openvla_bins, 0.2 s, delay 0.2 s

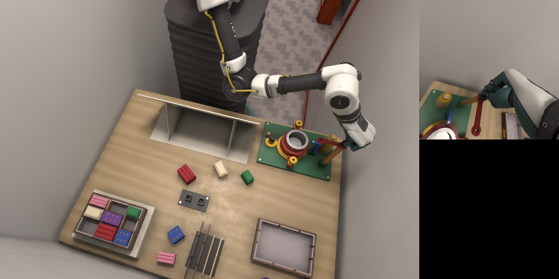R 435 5 783, 3 44 90, 85 45 -25, 0, tips 17 54 119, 27 51 126, 5 46 123, -10 41 59, -21 41 54. Base. Camera 953, -1 -44 -90

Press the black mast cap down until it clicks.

129 126 122 128 128 128 0 128 129 127 128 126 128 128 127 128 128 128 128 128 128 128 128 128 128
